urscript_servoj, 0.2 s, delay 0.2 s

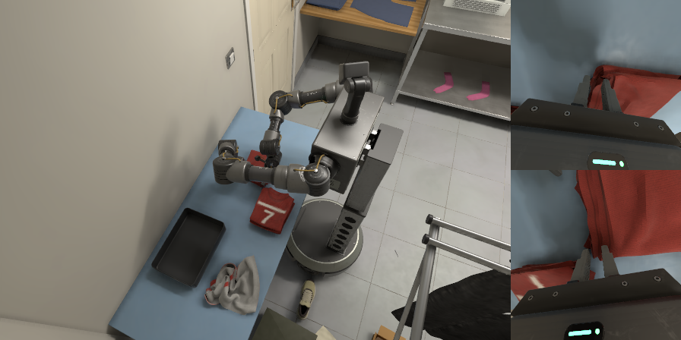R joints 73 -15 -111 89 -63 -30 6, 379 130 47, 19 20 -96, 10 -98 -18, 22. L joints 83 17 -118 81 -58 7 -21, 511 154 48, -14 -9 -99, 8 -99 8, 22. Torso joints 848. Base. Camera -62 859 1573, 29 -43 -85, -88 -47 -6
servoj([1.2671, -0.2567, -1.9455, 1.5573, -1.1045, -0.5262, 0.1102]) # right
rq_move(205) # right
servoj([1.4402, 0.3006, -2.0536, 1.4149, -1.0156, 0.1177, -0.3618]) # left
rq_move(204) # left
set_torso([0.848])
set_base([0.000, 0.000, 0.0000])

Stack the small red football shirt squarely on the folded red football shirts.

servoj([1.3067, -0.2545, -1.9044, 1.6037, -1.1537, -0.5013, 0.1605]) # right
rq_move(191) # right
servoj([1.4905, 0.2828, -2.0812, 1.4656, -1.0664, 0.1012, -0.3006]) # left
rq_move(190) # left
set_base([0.000, 0.000, 0.0005])
